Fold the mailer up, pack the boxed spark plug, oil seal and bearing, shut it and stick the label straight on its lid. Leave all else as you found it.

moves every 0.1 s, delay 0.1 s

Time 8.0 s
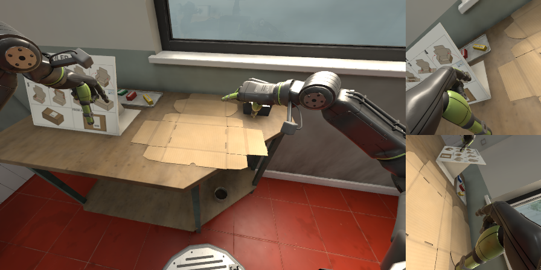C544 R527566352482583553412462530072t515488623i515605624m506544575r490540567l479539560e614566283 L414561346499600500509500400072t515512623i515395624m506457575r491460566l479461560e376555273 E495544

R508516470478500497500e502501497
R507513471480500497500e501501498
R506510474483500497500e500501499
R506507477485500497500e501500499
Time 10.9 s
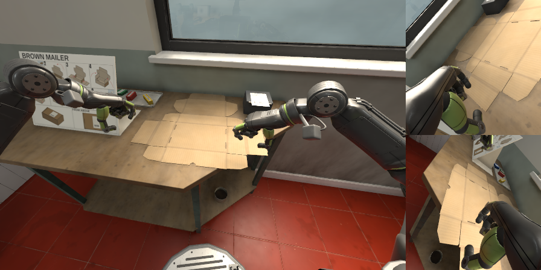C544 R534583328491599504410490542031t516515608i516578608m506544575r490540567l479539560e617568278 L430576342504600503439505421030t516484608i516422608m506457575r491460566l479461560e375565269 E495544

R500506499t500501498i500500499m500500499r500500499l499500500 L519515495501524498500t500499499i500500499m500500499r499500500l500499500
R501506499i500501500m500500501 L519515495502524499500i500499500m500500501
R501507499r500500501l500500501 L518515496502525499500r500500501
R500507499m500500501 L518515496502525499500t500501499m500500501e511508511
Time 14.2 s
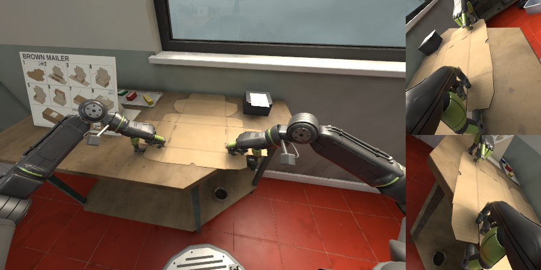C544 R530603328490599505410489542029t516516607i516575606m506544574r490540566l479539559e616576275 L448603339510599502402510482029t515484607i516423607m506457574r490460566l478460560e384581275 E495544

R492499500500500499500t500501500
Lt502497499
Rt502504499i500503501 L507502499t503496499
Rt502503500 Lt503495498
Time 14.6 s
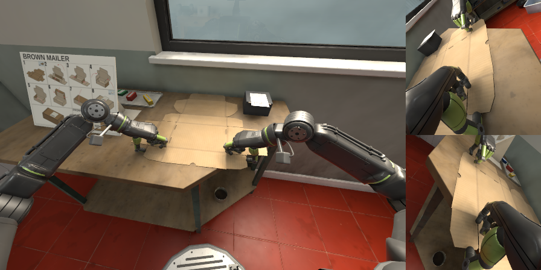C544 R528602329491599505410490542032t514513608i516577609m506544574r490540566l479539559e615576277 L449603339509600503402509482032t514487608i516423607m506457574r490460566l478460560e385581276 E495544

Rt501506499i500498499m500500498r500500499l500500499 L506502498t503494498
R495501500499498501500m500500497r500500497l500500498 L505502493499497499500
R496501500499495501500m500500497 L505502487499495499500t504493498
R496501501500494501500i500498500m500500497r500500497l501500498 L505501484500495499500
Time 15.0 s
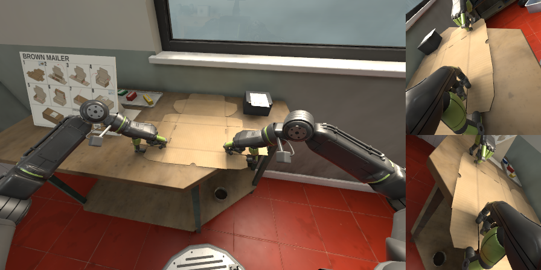C544 R528602328491600504409490541032t514513608i516576607m506544572r491540564l479539558e615576278 L449603337509600502403509479031t514486608i516423607m506457574r490460566l478460560e384581275 E495544

R495501501500494501500m500500497r499500497l501501498 L504501484500494499500t505493497
R495500501500495500500m500500497l501501498 L504501484500494498500
R495500501500494500500m500500497r500500497l500500498 L504500484500494498500
R495500500500494501500t502506499i500500501m500500497r500501498l500500498 L504500484500494499500
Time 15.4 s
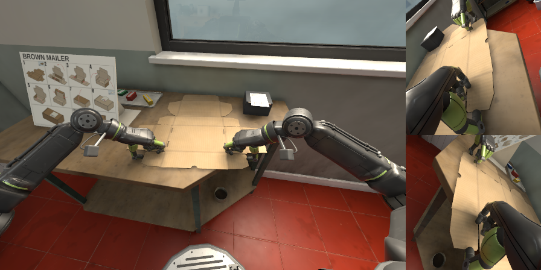C544 R528602329491600504406490533032t514513609i516575607m506544569r490540561l479540556e614577279 L448603331509600504405510472029t515483607i516423607m506457574r490460566l478460560e380581269 E495544

R495500500500494501500t502505499i500501501l500501498 L504500485500494499500t504495497
R495500500499494501500i500502501m501500500r500501500l500501500 L504499485499494499500
R495500500499495501500t502504499m500500502r500500501l500500501 L503499486499495499500
R495500500500497501500m500500503r500500502l500499502 L503499491500497499500
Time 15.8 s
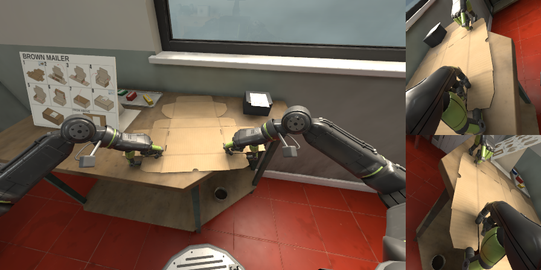C544 R528602330490600502404490525032t514512609i516576608m506544567r490541560l478541554e613577280 L448603325509600504407509464027t517482607i516423607m506457574r490460566l478460560e376580263 E495544

Ri500502500m500500503r500500502 L504499496t502497497
Rr500500502l501500502 Lt501498498
Ri499500500
R495500499499500499500t502507499i500497500l501500500 L505498499499500500500t501499498
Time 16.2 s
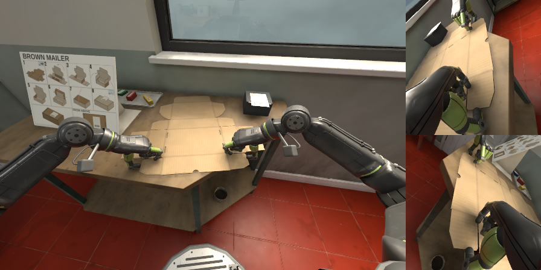C544 R528602330490599503403490523034t514512609i516578608m506544570r490541562l479540556e612577280 L448604323509600504408510462027t518482606i516423607m506457574r490460566l478460560e374580260 E495544

R494495499498500492500m500500499r500500499l500500499 L506493499496500507500t500499498
R492489499496500486500 L507488500495499513500t500499498
R491482499t502504497i500502499m500500504r500499503l500499503 L508483501497499509500t500499498
R490479498t503505496l500499503 L510480500499500502500
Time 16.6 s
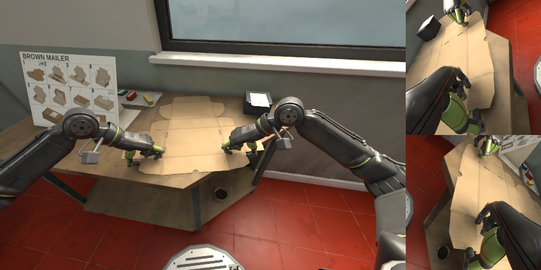C544 R528600330504600499403504523032t513512609i516575608m507544569r490541562l479540556e609576286 L448601323497600499408497462028t517483607i516423607m506457574r490460566l478460560e377578266 E495544

R490481497501500502500t503506496r500499503 L511481499500500498500
R492490497t504506496r500500502l500500501 Lt500499498
Rt503505497 L505497499
Rt503504498
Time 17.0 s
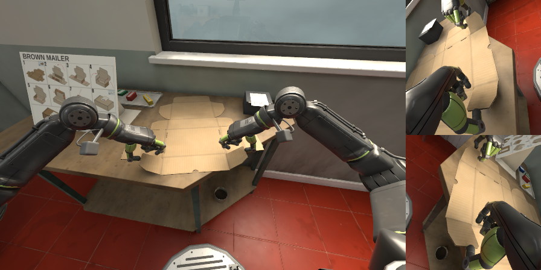C544 R526594330503600500403503523029t515516607i516577607m507544574r490540566l478539559e606574290 L450595323497600499408497462028t516483606i516423607m506457574r490460566l478460560e378576271 E495544

R495501498t503503498 Lt501500499
hold
R500500500500500500500t503502498 L499500500500500500500
hold
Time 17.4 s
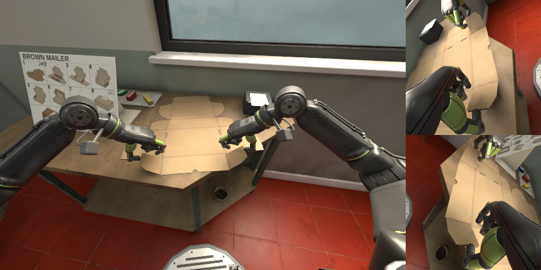C544 R526593330503600500403503523028t515518606i516577607m507544574r490540566l478539559e606574290 L451595323497600499408497462028t516483606i516423607m506457574r490460566l478460560e379576271 E495544

Rt502500499
Rt500498500 Lt500501500
Rt498497501 L501498499
R496496498t498497501 L504496499t499502501
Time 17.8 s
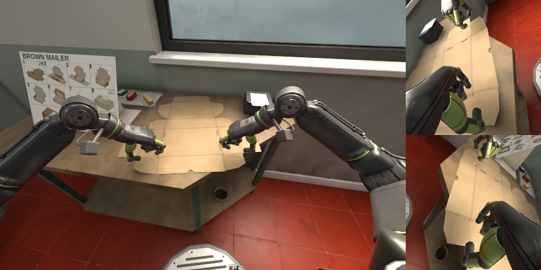C544 R526594330503600500403503523027t518519606i516577607m507544574r490540566l478539559e606574289 L450595323497600499408497462027t517482606i516423607m506457574r490460566l478460560e379576271 E495544

R483487497499500498500 L516487500500500502500
R475480496499500497500 L523481501499500503500
R490486498500500502500 L508487501501500498500
R511495500502500508500t500498501i500502501 L489496499503500493500t500501501i500499501
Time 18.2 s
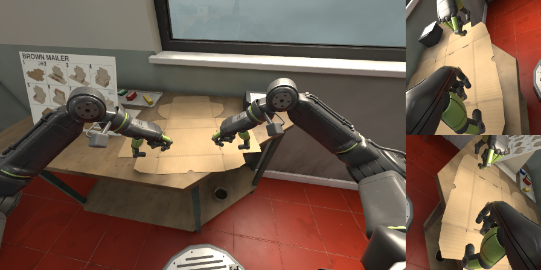C544 R519588328505600499403505523029t516517607i516577607m507544574r490540566l478539559e601572295 L457590324496600498408495462029t516484607i516423607m506457574r490460566l478460560e383574277 E495544

R520501499502500509500 L481501496504500491500
R518504500502500507500t499496504i499504505 L483503497503500493500t499504504i499496505
R511504501501500504500 L489503499502500496500
Rt499496506i499505507 L495502501t499505506i499495507
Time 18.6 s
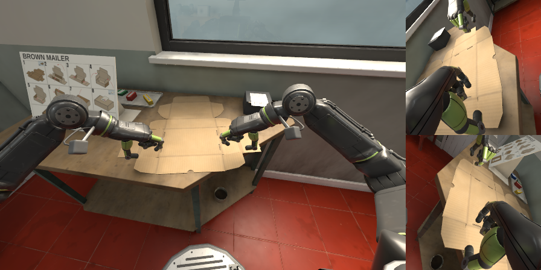C544 R526589329494600502403493523033t516514609i516581611m507544574r490540566l478539559e608574288 L450590324506600503408507462033t515486609i516420611m506457574r490460566l478460560e377576268 E495544

R501500501t500496506 Lt500504505
R501500500t500497505i500504507 L499500500t500503505i500495507
R502500500500500501500t500496506i500503505 Lt500504506
Rt500496506i500503506 L499500499500500499500t500503506i500497506
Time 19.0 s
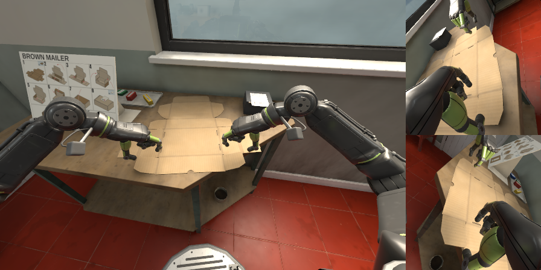C544 R526590330493600502403493523041t515509616i515586618m507544574r490540566l478539559e609574286 L449591324507600503408508462041t515491616i515414618m506457574r490460566l478460560e376576267 E495544

R501500500t502495507i500503505 L499500500t502504507i500497505
R501500500t500496505i500505505 L498500500t500504505i500495505
Rt499496503 Lt500504503
R501502500501500501500t499497501i500503501 L499502500t500504501i500497501
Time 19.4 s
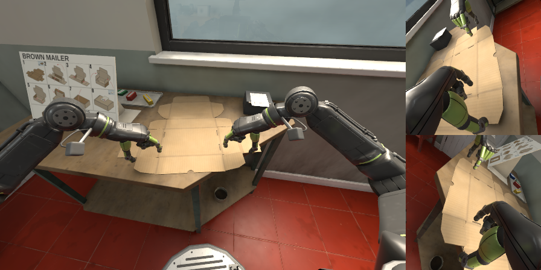C544 R527590330492600502403492523050t516504623i515592625m507544574r490540566l478539559e609574286 L449591324508600503408509462049t516496624i515408625m506457574r490460566l478460560e376576266 E495544

R499510499t500497501 L501510500501500499500
R496516498 L504516499t500502500
R489511498499500496500t500499500 L511511500499500503500
R483501499498500492500 L517502501497500508500
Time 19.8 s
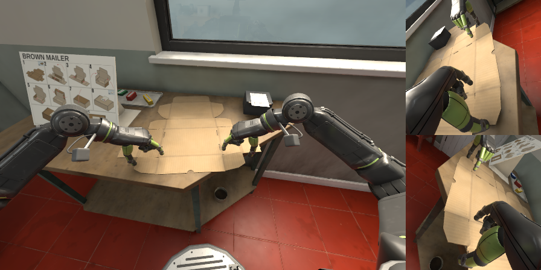C544 R526595330492600502403492523054t515500625i515594625m507544574r490540566l478539559e610576284 L450596324508600504408509462053t515500624i515406625m506457574r490460566l478460560e376578265 E495544

R480492499498500490500 L520493502496500510500
R478488498498500489500 L522487502496500511500
R473487497497500487500t501505501 L527487502495500513500t501494501
R470490498496502487500t503510501 L530490502494498512500t502489502
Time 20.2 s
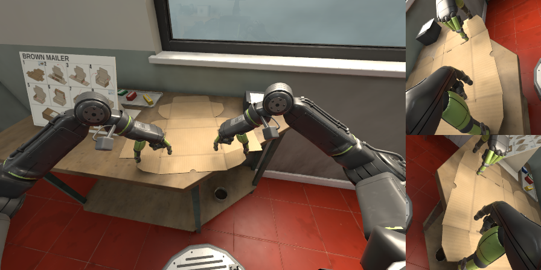C544 R518592330508600499403508523062t512491623i515594625m507544574r490540566l478539559e600574295 L457593325492600498408491462063t513510623i515406625m506457574r490460566l478460560e383576277 E495544

R471493500498507494500t504514502 L528492504497493505500t504484502
R476495502501513503500t506518502 L522494506502487497500t506479503
R481499504504518509500t507521503 L517497507505481491500t508475503
R485503505505521512500t509524502 L515501508507478488500t510472503
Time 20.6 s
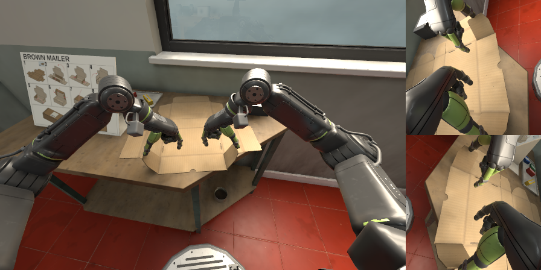C543 R509586331516599496408516536066t509488622i515594625m507544574r490540566l478539559e588569306 L466588328485599494415484450068t507515621i515406625m506457574r490460566l478460560e393571289 E495544

R487508505506522514500t511525502 L513506508508478487500t511477502
R491502505508523513500t502503500 L508501507510477488500t500502500
R492503503509523511500t498492500 L507504503510477491500t498509500
R493508502509522509500t497490500 L507508502509478493500t497510500
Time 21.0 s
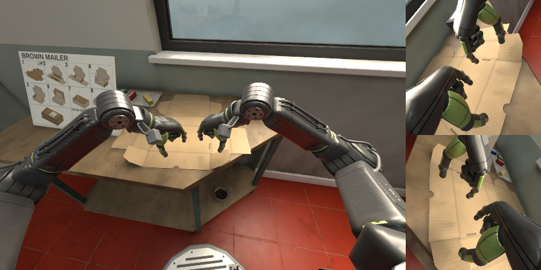C544 R503588333498600503424497565044t518509624i515594625m507544574r490540566l478539559e590573303 L472589331502600504435504424045t517492625i515406625m506457574r490460566l478460560e392575285 E495544

R494515501508519507500t498493500 L506514502509481494500
R495517500507515506500t499497500 L505516502508486495500
R497510500505508504500 L503511500505492497500
hold
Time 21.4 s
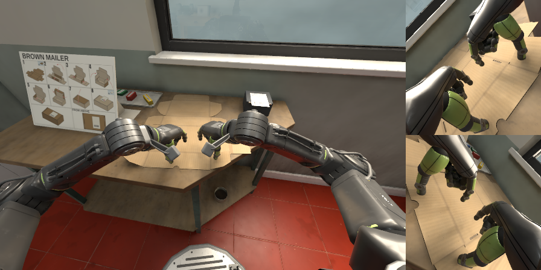C544 R500594334490598515444482581053t515501624i515594625m507544574r490540566l478539559e589581300 L474595332508598517457518412052t515499624i515406625m506457574r490460566l478460560e393583283 E495544

hold
R501497499 L498497500
R504487499 L490488500500501500500
R508477499500498500500 L480478500500503500500
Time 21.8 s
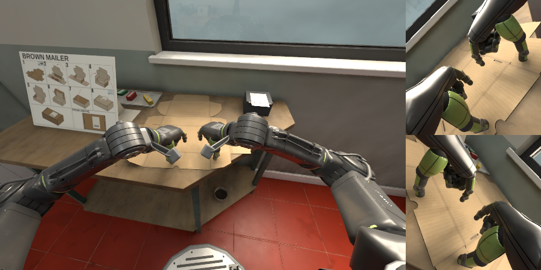C544 R500593334489598516444481581053t515500624i515594625m507544574r490540566l478539559e589582300 L474595332508598517458519412053t515499624i515406625m506457574r490460566l478460560e393584282 E495544

R509479497499494499500 L473480500499509501500
R509487496499490498500 L471488500498515502500
R510494496498486498500 L471494501498519502500
R510497496498484498500 L471496501499522501500
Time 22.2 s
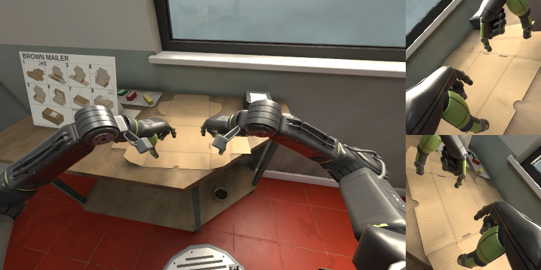C544 R504586333490598514436483574053t515500624i515594625m507544574r490540566l478539559e593577300 L462588333509599514443517419053t515499624i515406625m506457574r490460566l478460560e384578276 E495544

R510499496498484498500 L471497501499523501500
R510499495498484498500e513493492 L471497501498523502500
R509499495498484499500 L471497500498524502500
R509499495498484499500 L471498500499524502500
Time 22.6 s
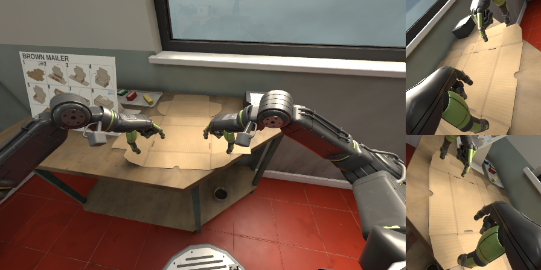C544 R509586331490599509419487557053t515500624i515594625m507544574r490540566l478539559e599574296 L450588333510599508419513443053t515499624i515406625m506457574r490460566l478460560e377574269 E495544

R509501495498485498500 L473500500499522502500
R508504496498486497500 L475504500498520503500
R507513497497490496500 L481512500498514505500
R505521498497495495500 L488520500498507505500
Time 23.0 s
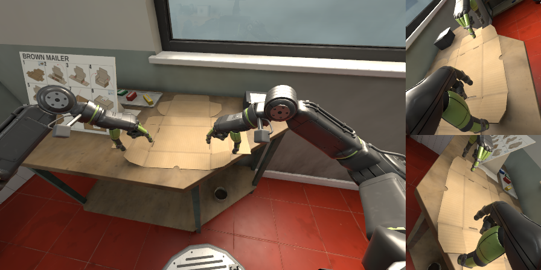C544 R512588330492600504408492538053t515500624i515594625m507544574r490540566l478539559e602574294 L438589333508600503405509470053t515499624i515406625m506457574r490460566l478460560e376573268 E495544

R501521499498498495500 L495521500499503505500
R496516499 L502518500499501504500
R492509499500500498500 L508510499
R490503500 L510502499
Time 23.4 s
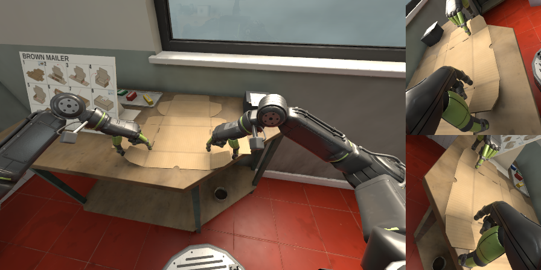C544 R512596329498600501407498536053t515500624i515594625m507544574r490540566l478539559e601576294 L436598333502600500403502474053t515499624i515406625m506457574r490460566l478460560e377575269 E495544

R493499500 L507499498
L503499499
R500499499
hold
L501499498
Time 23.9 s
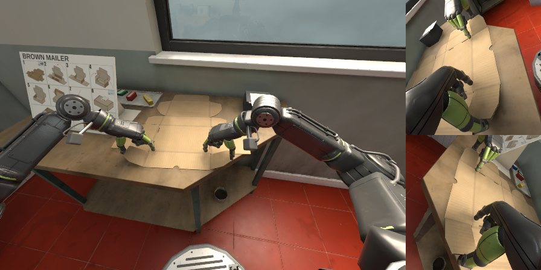C544 R510597329499600501407499536054t515500624i515594625m507544574r490540566l478539559e598577296 L439598333502600500403502474053t515500624i515406625m506457574r490460566l478460560e378576270 E495544

R505499499500499501500 L506499496500499500500
R510498499500497501500 L511499493500497500500
R513498500500496500500 L514498491500496500500
R513499500500497500500 L514498491500496500500
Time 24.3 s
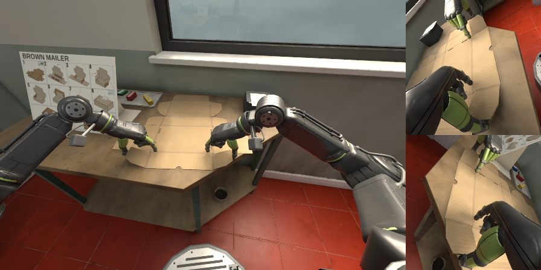C544 R512596329498600501406498533054t515500624i515594625m507544574r490540566l478539559e600576295 L442598331502600500404502471054t515500624i515406625m506457574r490460566l478460560e378576270 E495544

R513499499500497500500 L513499491500497500500
R513498499500496500500 L514499491500497500500
R513498500500496500500 L514499491500497500500
R513499500499497500500 L513498491500497500500t501499500
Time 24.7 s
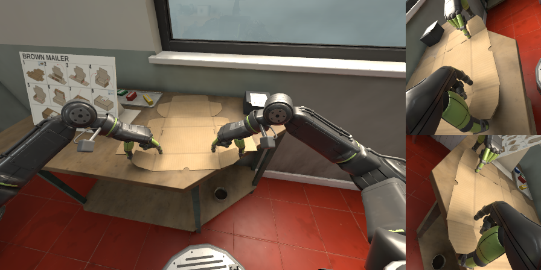C544 R518596330498600501404498528054t515500624i515594625m507544574r490540566l478539559e603576292 L448598328502600501406502467054t515500624i515406625m506457574r490460566l478460560e378576269 E495544

R513499500499497500500 L513498491500496500500e499498500
R511498500500497500500 L512498492500496500500
R507498499 L508499494
hold
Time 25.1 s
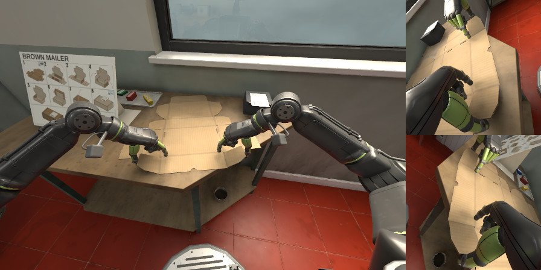C544 R523596330498600500403498524054t515500624i515594625m507544574r490540566l478539559e606575289 L453597325502600500408502462053t515500624i515406625m506457574r490460566l478460560e378576270 E495544

hold
hold
R495496503500498499500 L502495501500499501500
R491492506500497498500 L506491502500498502500t499500500
R487490505499498496500 L509490502499498504500
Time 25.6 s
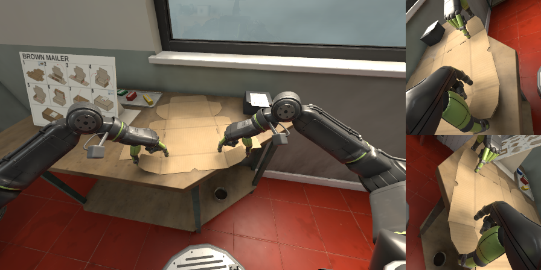C544 R522595331499600500403499523054t515500624i515594625m507544574r490540566l478539559e606575290 L453597325501600500408501461053t515500624i515406625m506457574r490460566l478460560e379576270 E495544

R485490503499499493500 L512491501497498506500
R482491500498499489500 L516492502495499510500t500499501
R481493498497499487500 L518493502495500512500
R488496499498500491500t500504500 L513495501497500508500t501497501
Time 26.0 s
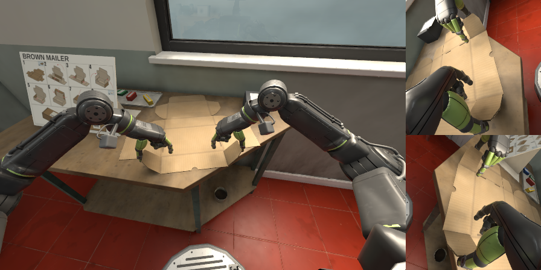C544 R516592332509600498402509520056t515498624i515594625m507544574r490540566l478539559e597572299 L458593326492600496409491459056t514502624i515406625m506457574r490460566l478460560e384573279 E495544

Rt500505501 L505498500499500503500t501495501
L501500499t501494501
R500499498 Lt501494501
Lt501494501
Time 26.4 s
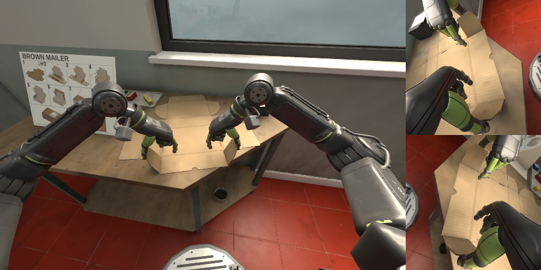C544 R514591332517598496404517520055t515499624i515594625m507544574r490540566l478539559e591569303 L461592326484599493410483459056t514502624i515406625m506457574r490460566l478460560e389571285 E495544

Rt500504500 Lt501494501
hold
R496499501 L503500500500499500500
R487497503500501499500 L511497503500496501500t501495500
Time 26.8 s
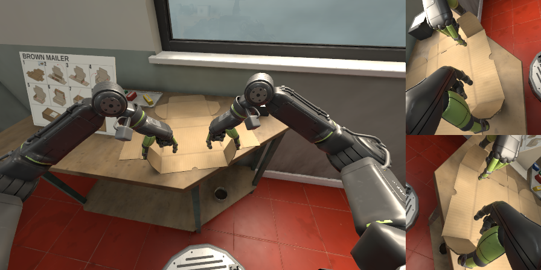C544 R514591332517598496404517520053t515501624i515594625m507544574r490540566l478539559e591569303 L461592326484599493410483459053t515500625i515406625m506457574r490460566l478460560e389571285 E495544

R481495505501504499500 L515495506500492500500
R484493506502511504500t500502501 L513493508502486497500
R488492505503518508500t500501501 L510493507505482493500t500499500
R491493504505520510500 L509493506507481492500t500501500
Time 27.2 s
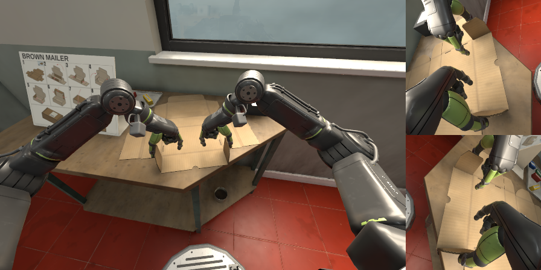C544 R507589334515599496405516527052t515502624i515594625m507544574r490540566l478539559e587569306 L466590328486599492416484448049t516496625i515406625m506457574r490460566l478460560e392570288 E495544

R491496503506520510500t501500500 L508496505508480492500t500502500
R491499503506520510500e508506494 L507499505508480492500
R491502503506520509500 L507502505509480492500t501501500
R493507502507520508500t501501500 L506506504509480494500
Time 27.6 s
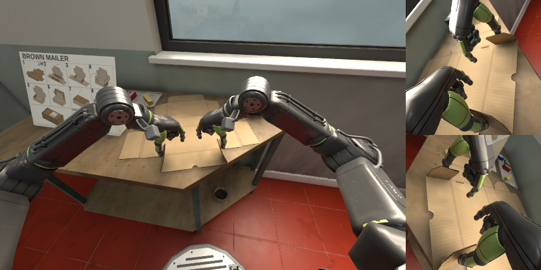C544 R503587336500600501417499555053t514501625i515594625m507544574r490540566l478539559e590571304 L470589332500600501434500425052t515498625i515406625m506457574r490460566l478460560e391573286 E495544

R494511502507519507500 L505511503508481495500t501500500
R495515501507516506500 L505516502508483495500t501500500
R496515500506512505500t501500500 L504516501507488496500
R498509499 L502509500
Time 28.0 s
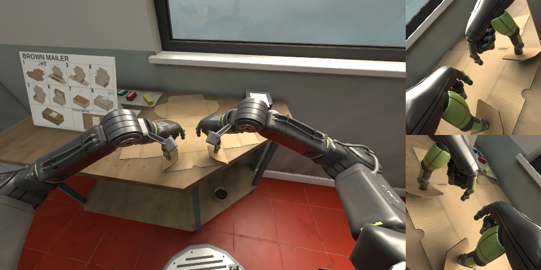C544 R500592338490599512436485575053t515501625i515594625m507544574r490540566l478539559e590577302 L473593334507599514458516411053t515499624i515406625m506457574r490460566l478460560e392579284 E495544

R499502499 L501502500501499500500
hold
hold
L500501499
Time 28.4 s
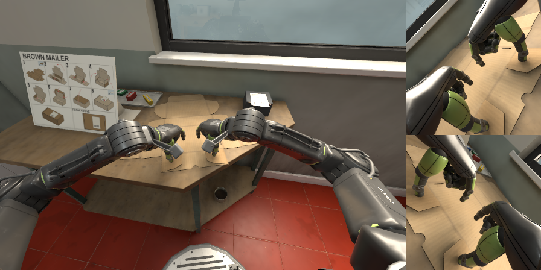C544 R499594338489598515440481578054t515500624i515594625m507544574r490540566l478539559e590579301 L473595335508598518462519409054t515500624i515406625m506457574r490460566l478460560e392581283 E495544

hold
R501493500500499500500 L499494499
R505476503500496500500 L496477501499502500500
R510463506499493500500 L491463502499505501500t501499500
R515463506498489499500 L486462501499510501500
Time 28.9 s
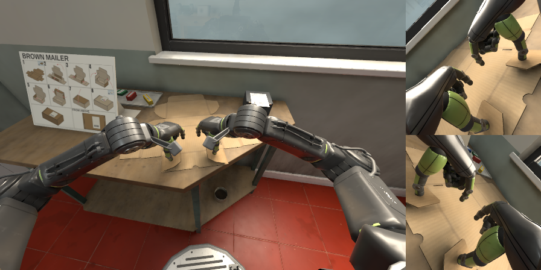C544 R500590338489598514438482576054t516500624i515594625m507544574r490540566l478539559e590576302 L473591335508598517461518410053t515500624i515406625m506457574r490460566l478460560e392579284 E495544

R519469507498485498500t499500500 L481469501498514501500t499500500
R523476511499481498500 L475477503498518501500
R526484517499479499500t499504498i500493495 L470484508499520501500t500496498i500507495
R529493526498480499500t500509492i500487486 L465492517499520501500t500490492i500513486
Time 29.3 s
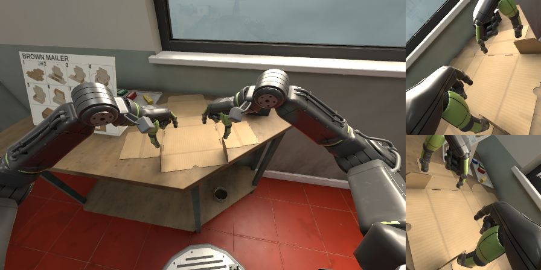C544 R508577342489599510423485561053t515501625i515594625m507544574r490540566l478539559e595568301 L465578336508599513444515419053t515499624i515406625m506457574r490460566l478460560e386571282 E495544

R530499534499482499500t500512485i501486483 L462498525499518501500t500488485i501514483
R530505541500484499500t501511484i501493489 L460504531499516500500t500489485i501507489
R526508545500487499500t500504491i501497494 L462508536500513501500t500496491i501503494
R518510547501491498500t500502498i500500499 L468510540501509502500t500499498i500500499
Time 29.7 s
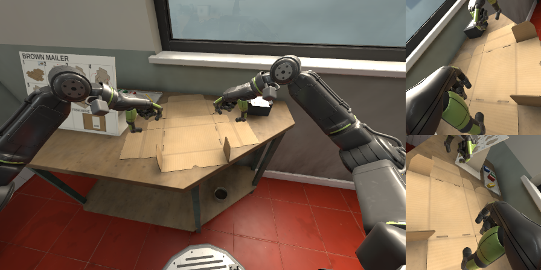C544 R520576356488599505409487538033t516513612i516578609m507544574r490540566l478539559e596567301 L448577346510599508424513436032t515486611i516422609m506457574r490460566l478460560e382569278 E495544

R510512547503496498500t500505500i501496499m500500499r500500498l500500499 L476510543502504503500t499499498i500500499
R503513548504501497500t500502498i500500499m500500501r499500500l501500500 L483512546503499503500t501498498
R498516545504504497500 L489515544504496504500e519494519
R496520538504505497500m500500501r500500501 L493520537503495504500
